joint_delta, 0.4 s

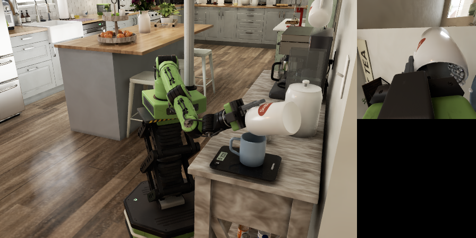R joints 13 95 34 25 -61 -24 34, 727 70 231, 74 41 54, 52 17 -84, 13. Torso joints 207. Camera 1510 -501 593, -86 32 -40, 36 93 -1

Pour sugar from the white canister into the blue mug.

R485501427463510444563487
